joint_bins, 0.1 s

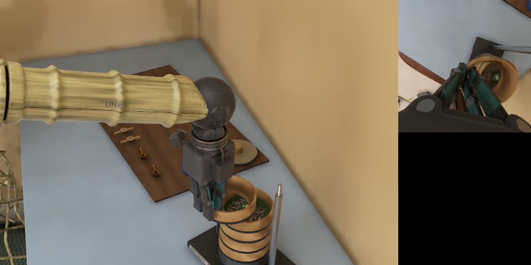R joints 134 57 33 91 -67 -73 -104, 755 -521 230, 0 1 -100, 83 56 0, 9. Torso joints 602. Base. Camera 693 -1276 942, 5 81 -58, 100 -6 0

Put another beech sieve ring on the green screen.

124 124 129 125 130 130 128 1 128 128 128 128
